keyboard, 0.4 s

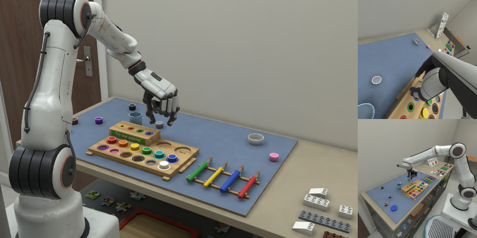R -60 579 1297, -3 100 -1, 97 2 -25, 24, tips 21 35 177, 22 99 178, 9 61 105, -14 57 94, -30 56 84. Base. Camera 677, 0 41 91, 100 -1 0

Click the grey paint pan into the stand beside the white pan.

> a8 f12 w90 q1 l1 x1
